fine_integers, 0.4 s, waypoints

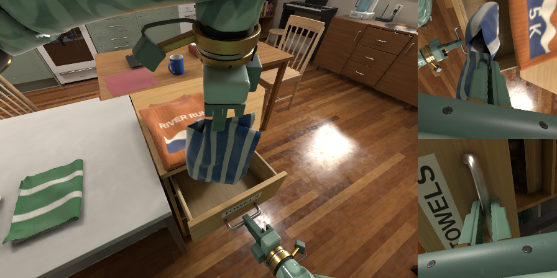R 413 -125 635, 83 42 -36, -32 -17 -93, 12. L 447 -17 1026, 16 1 -99, 99 1 16, 3. Base. Head 0 46. Camera 220 0 1217, 70 0 -72, 0 -100 0
41254,-12456,63451,-17140,10485,-7295,1165,44729,-1655,102551,21252,21560,1766,301,0,0,0,2,7998

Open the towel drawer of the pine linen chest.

40008,-13061,63309,-17195,10565,-7234,606,44663,-1696,102597,21267,21541,1777,0,-1,-1,-1,10,7999
